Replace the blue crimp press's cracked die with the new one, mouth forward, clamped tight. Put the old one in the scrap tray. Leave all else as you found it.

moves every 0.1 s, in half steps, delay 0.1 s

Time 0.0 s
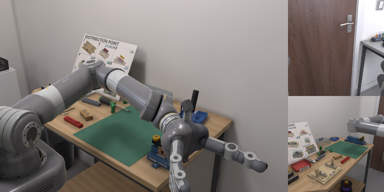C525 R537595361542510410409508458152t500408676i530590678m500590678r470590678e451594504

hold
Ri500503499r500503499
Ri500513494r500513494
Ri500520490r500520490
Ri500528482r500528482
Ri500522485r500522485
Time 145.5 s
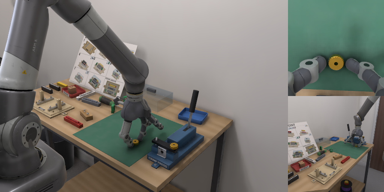C525 R491653482499600500565500576031t500471676i530621660m500526678r470624658e429514452

Rt500504499i500503497m500496499r500500499
Rt500507498i500500499m500492498r500497502
Rt500510497i500496504m500489496r500493506
Ri500493505r500492506
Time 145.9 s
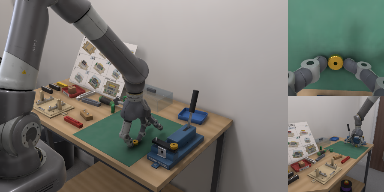C525 R491653482499600500565501576025t500473676i530620661m500522677r470621661e429514452

Ri500493505r500494505
Ri500492505m500492498r500495504
Ri500492505r500498502
R501500502i500492505
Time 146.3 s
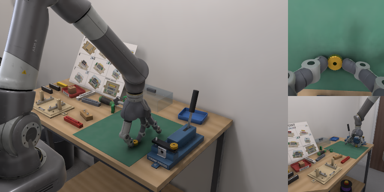C525 R491653482499600500565501576022t500474676i530611668m500520677r470611668e429514452

R501488502i500492505r500498501
R501468502t500508498i500493504m500491497r500497502
R500436500r500496502
R502412499500494500500
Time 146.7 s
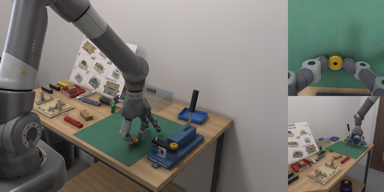C525 R491650482500600500564500576022t500475676i530602673m500521677r470608670e428513449

R511414491500472500500i500497501
R519434482500448500500m500490496r500496502
R526460478498432501500i500497501r500495503
R529482476497422500500i500497501r500495503
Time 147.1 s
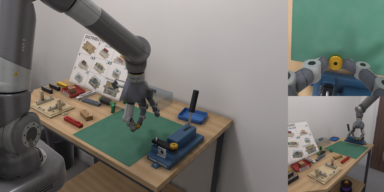C525 R493633481500600501547499588022t500476676i530598675m500521677r470604672e424508437

R531494475500418500500
R530498473500418500500
R530500473500418500500
R528502474499416498500
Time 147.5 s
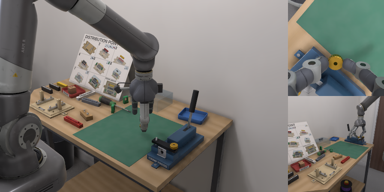C525 R500630475500600500487500599022t500476676i530595676m500521677r470599675e426508436

R530502473499418498500
R530502473500418500500
R531502475500416500500
R526508478499432498500
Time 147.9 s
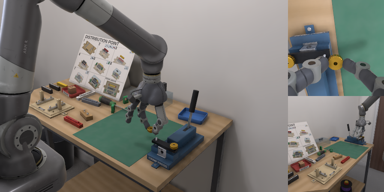C525 R507631469500600500430500571022t500476676i530595676m500521677r470599675e430509436

R514518486499458498500
R505518493500478500500
hold
R500500500
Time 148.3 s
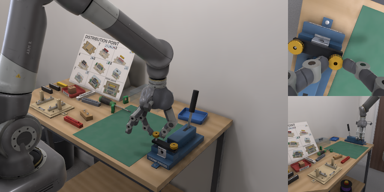C525 R511634466500600500409500541022t500476676i530595676m500521677r470599675e433510436

hold
hold
hold
R500500503
R500504503
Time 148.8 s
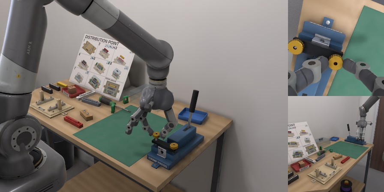C525 R511634466500600500409500541022t500476676i530595676m500521677r470599675e433510437

R501508502
R500508500
R500508500e500502510
R500508500
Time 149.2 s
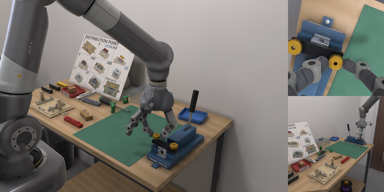C525 R511635466500600500409500541022t500476676i530595676m500521677r470599675e434510437

R500508500
hold
hold
R500502500500498500500
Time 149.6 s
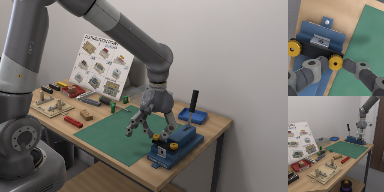C525 R511636466500600500409500541022t500476676i530595676m500521677r470599675e434511439

hold
R500502500500500500500
R500502500500528500500
R500502500500570500500
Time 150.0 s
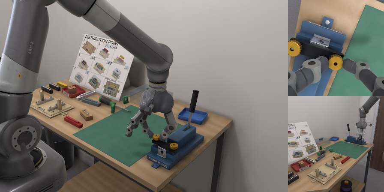C525 R511636466500600500410500543022t500476676i530595676m500521677r470599675e434511439

R500502500500594500500
R498502501500600500500
R498502501500602500500
R498502501500604500500e494504521
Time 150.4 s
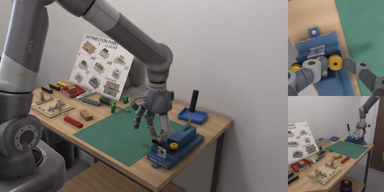C525 R511636466500600500450500587022t500476676i530595676m500520677r470599675e433511440

R498502501501604502500
R498502501501604502500
R498502501500604500500
R498502501500606500500e489506527
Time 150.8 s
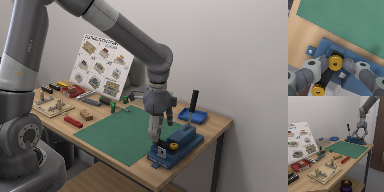C525 R511636466500600500527500596022t500475676i530595676m500520677r470599675e432512444

R498502501500608500500
R497502503500610500500
R497502503500610500500
R497502503500612500500e486514543
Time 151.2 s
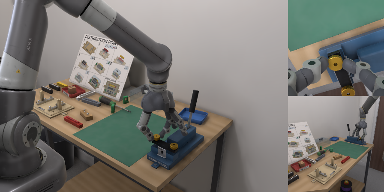C525 R511637466500600500593500536022t500476676i530595676m500521677r470599675e430513450

R498502501500612500500
R498502504500612500500
R500502503500612500500e483528558
R500500503500612500500
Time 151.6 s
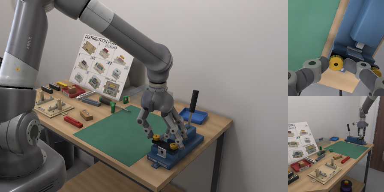C525 R511637466500600500588500453022t500476675i530595676m500521677r470599675e426516460

R500500503500612500500
R500502503502612499500e481546572
R500502503502612499500
R500502503500612500500
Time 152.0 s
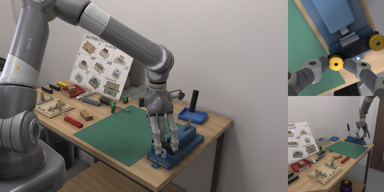C525 R511637466500600500522500402022t500477675i530595676m500522677r470599675e422525474

R501502502500612500500
R500500503500612500500
R500502503500612500500
R501502502500612500500
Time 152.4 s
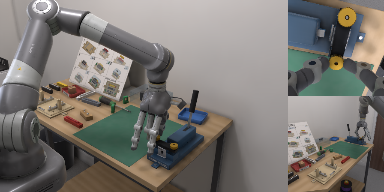C525 R511637466500600500439500421022t500477675i530595676m500522677r470599675e419539490

R500500500501610502500
R500502500501610502500
R500502500500610500500
R498500501500610500500
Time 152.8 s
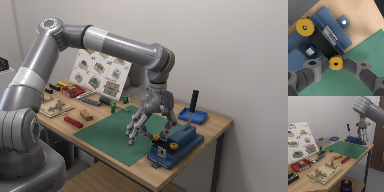C525 R511637466500600500400500494022t500476676i530595676m500521677r470599675e419556502

R500502500500608500500t500505498m500490497
R500502500500572500500t500503499m500496499
Rt500500499m500501500
R500500500501466502500t500499500m500503500
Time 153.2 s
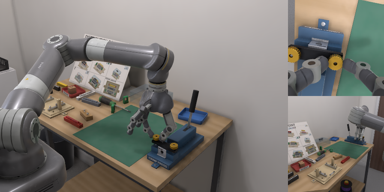C525 R511637466500600500417501555023t500475676i530595676m500521677r470599675e421573508

R500500500501416502500t500498500m500504500
R500500500500392500500t500497500
R500500500500388500500m500502500
R500498500500388500500i500509496r500507496
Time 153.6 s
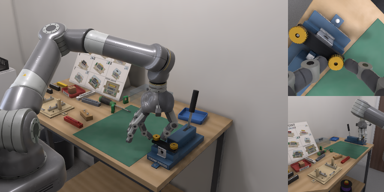C525 R511637466500600500400500495029t500473676i530595676m500525677r470599675e420561504

R500498500499388498500t500498500i500517491m500502501r500514491
R499498498499390498500i500517490r500515491
R500500500500390500500i500516489m500502501r500515490
R500500500500390500500i500515489r500513490
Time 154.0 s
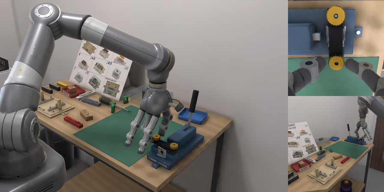C525 R511637466500600500439500421032t500471676i530610668m500526678r470613667e419543493

R500498500500392500500r500507494
R499498498500392500500i500507494r500505496
R500498500500390500500r500505496
R500500500500390500500i500501499
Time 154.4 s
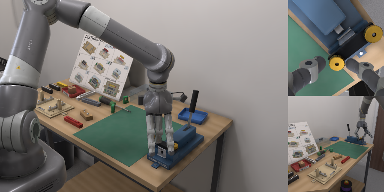C525 R511637466500600500520500402033t500470676i530623659m500527678r470621661e421528478

R500500500502390499500r500503497
R499498498500390500500i500503497e516466438
R499498498500390500500i500504496r500503497
R501500502500392500500
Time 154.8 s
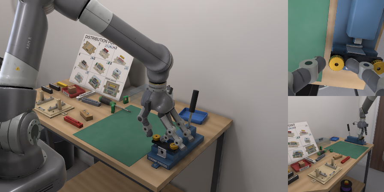C525 R511637466500600500582500443033t500470676i530622660m500527678r470622659e425518463

R500500500500392500500
R500498500500390500500e512486461
R500498500500390500500
R500500500500392500500
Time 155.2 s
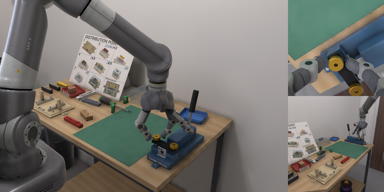C525 R511636466500600500597500525033t500470676i530621660m500527678r470622659e429514452

R500500500500394500500
R499500498500396500500
R500500500500396500500
R500500500500398500500
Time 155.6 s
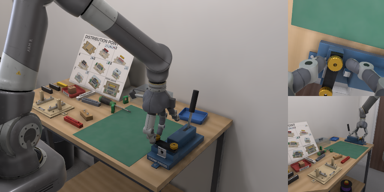C525 R511636466500600500547500588033t500470676i530621660m500527678r470622659e431512445

R500498500500398500500e505498491
R502498499500400500500
R500500500500400500500
R502500499500400500500
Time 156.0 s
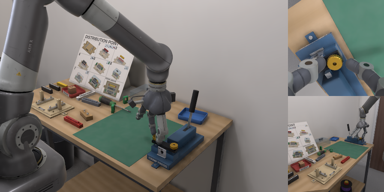C525 R511636466500600500460500592033t500470676i530621660m500527678r470622659e433511442

R500500500500400500500
R498500501500408500500t500504500i500504496m500496500r500503497
R500500500500444500500t500505500m500495500
R500500500500480500500m500495500
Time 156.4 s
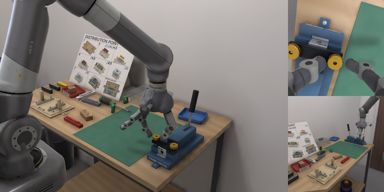C525 R511636466500600500410500543031t500472676i530621660m500526678r470622659e434511438

R500500500t500501500i500504496r500503497
Rt500503499i500502498m500495498r500501499
Rt500506498i500498501m500491497r500497502
Rt500507497i500494504m500490496r500493505
R500500500500508500500t500508498i500493505m500490497r500492506
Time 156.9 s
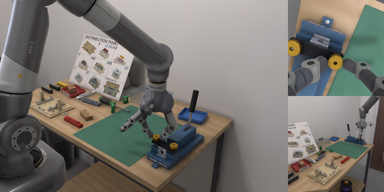C525 R511636466500600500408500540024t500474676i530618663m500521677r470619662e435511438

R500500500500544500500i500496503r500495504
R500498500500582500500i500499501r500498501
R500498500500598500500i500501499
R500500500500600500500i500501499e492504519
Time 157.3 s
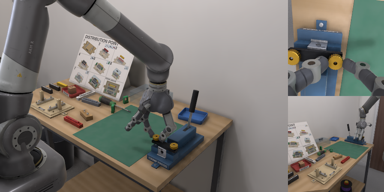C525 R511636466500600500426500568022t500475676i530607671m500520677r470608670e434511439

R498500501500602500500
R498500501500602500500i500497502r500504497
R497500500500600500500i500495503
R497500500500600500500
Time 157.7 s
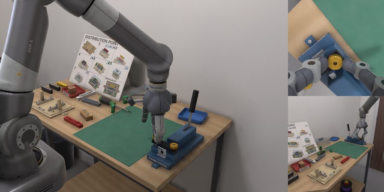C525 R511636466500600500496500600022t500475676i530608670m500520677r470603673e433511443

R498500501500600500500
R498500501501602502500e492508528
R498500501501604502500i500498501
R497500503500606500500
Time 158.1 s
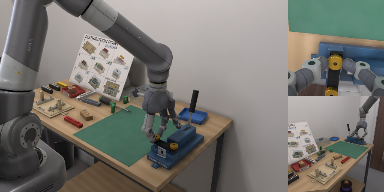C525 R511636466500600500568500573022t500475676i530603673m500520678r470602674e431512447

R498500501500606500500
R498500501500608500500i500498501e486512540
R498500501500610500500
R497500503500610500500
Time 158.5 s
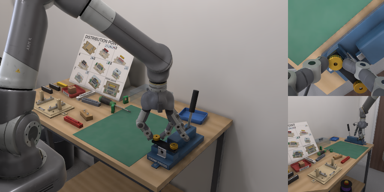C525 R511636466500600500599500510022t500476676i530602674m500521678r470602674e428514454

R498500501500610500500e483526555
R498502501500610500500t500505498i500498501m500490497r500506496
R498502501500610500500
R498500501501610502500m500490497e483546571
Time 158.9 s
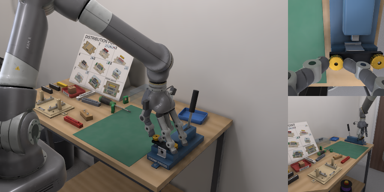C525 R511636466500600500565500424022t500476675i530600674m500522678r470602674e424520466

R500500503501610502500m500489496
R498502501500610500500i500499500
R498500501500612500500m500488496
R498500501500610500500i500499500
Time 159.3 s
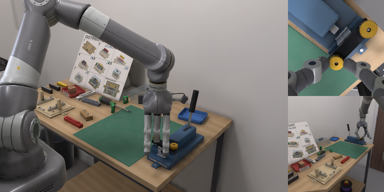C525 R511636466500600500485500401022t500477675i530599675m500522678r470603674e420531482

R500502503500610500500i500497501
R500502503500610500500
R500502503501610502500i500497501
R498502501501610502500
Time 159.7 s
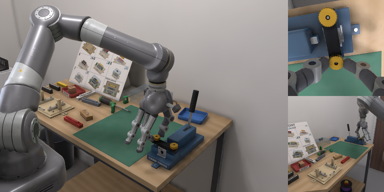C525 R511636466501600500415501448022t500477675i530596676m500522678r470603673e418548496

R500502500501610502500
R500502500501610502500
R500502500501604502500t500505499m500492497r500504497
R501502502498564501500t500502499m500497499r500502499
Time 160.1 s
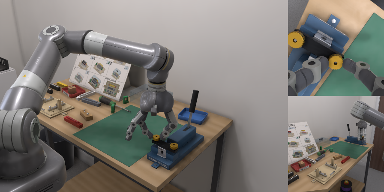C525 R511636466501600500402501520022t500476675i530594676m500521678r470603673e420566506

R500500500498514501500t500499500m500501500r500501500
R500500500501454502500t500498500m500503500
R500502500501408502500t500497500m500504500
R499500498500392500500t500497500m500504500r500499500
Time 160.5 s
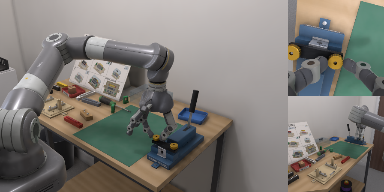C525 R511636466500600500414501550024t500474676i530594676m500522678r470603674e420569507

R499500498500388500500i500506497m500504500r500504498
R500500500500388500500i500516491r500513491
R502498499500390500500i500517491r500515490
R500498500499390498500i500516490r500515488
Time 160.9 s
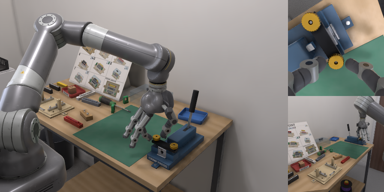C525 R511637466500600500409500459032t500471676i530600674m500527678r470606671e419550498

R499500498499390498500i500514491r500510492
R499500498500390500500t500499500i500512491
R500498500500390500500i500509493
R500498500500392500500i500504496r500505496
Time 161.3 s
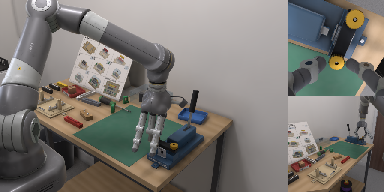C525 R511637466500600500472500404033t500471676i530620661m500527678r470619662e420534485

R500500500500392500500i500504496r500505496
R500500500500390500500
R500498500500390500500i500503497
R500498500500390500500r500502498
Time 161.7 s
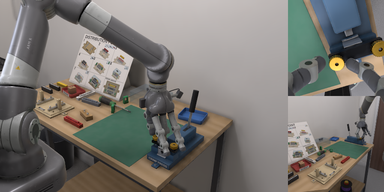C525 R511637466500600500554500416034t500470676i530621660m500527678r470623658e423521469

R500500500500392500500e517474448
R500500500501392502500i500503497
R498500501501390502500
R500500500500390500500i500503497
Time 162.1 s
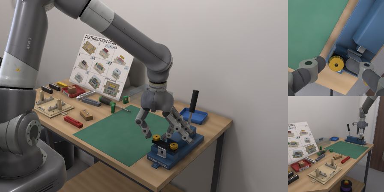C525 R511637466500600500599500486034t500470676i530620661m500527678r470623659e428515456

R499500498500390500500i500503497e509490470
R499500498500392500500i500503497
R500500500500396500500i500503497
R502498499500398500500i500503497
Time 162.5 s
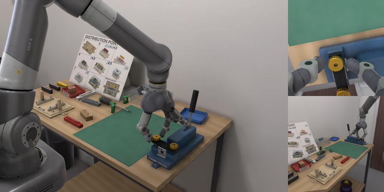C525 R510637466500600500575500566034t500470676i530618663m500527678r470623659e430513448

R500498500500400500500
R500500500500400500500i500505496
R500500500500400500500
R500500500500400500500
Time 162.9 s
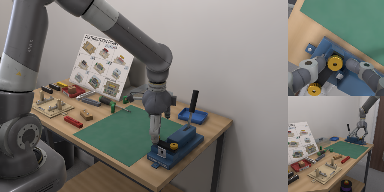C525 R511637466500600500506500600034t500470676i530616665m500527678r470623659e433511443

R500500500500400500500i500505496
R500500500500400500500i500505496e505500493
R500500500500400500500
R500500500500410500500t500505500m500495500r500502498
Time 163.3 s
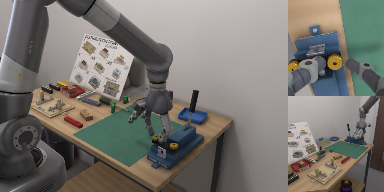C525 R511636466500600500434500575034t500470676i530622659m500527678r470623659e434511440

R502500499500448500500
R500500500500484500500
Rt500501500
Rt500504499i500499500m500494498r500501499
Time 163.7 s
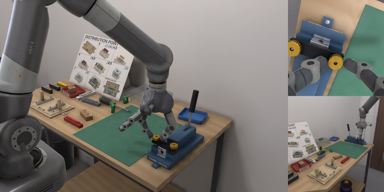C525 R511637466500600500408500540026t500474676i530623659m500523678r470622659e435511438

Rt500507498i500496504m500490497r500497503
Ri500492506m500490497r500493506
R500500500500510500500t500508498i500492506m500490497r500491507
R500500500500548500500i500492506r500491507
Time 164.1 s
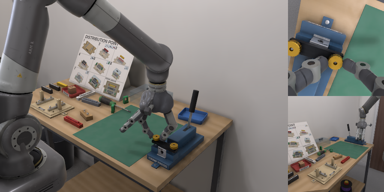C525 R511637466500600500409500540023t500475676i530618663m500520677r470619662e434511438

R500500500500584500500i500492505r500493505
R500500500500598500500i500492505m500490497r500495503
R500500500500600500500r500497502
R498500501500600500500i500493504r500496502e492504519
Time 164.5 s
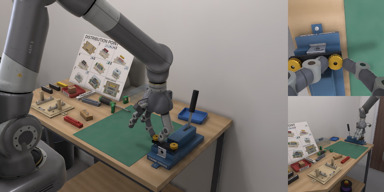C525 R511637466500600500435500576022t500475676i530609669m500520677r470610669e434511440

R498500501501600502500i500494503r500495503
R498500501500600500500
R497500500500602500500i500496502r500495503
R497500500500602500500i500495502
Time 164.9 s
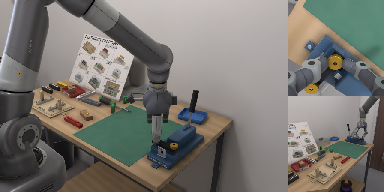C525 R511637466500600500517500599022t500475676i530600674m500520677r470605672e432512444

R498500501500602500500e490506526
R498500501500604500500
R498500501500606500500i500498501m500491497
R498500501500606500500t500506498m500492497e488510533
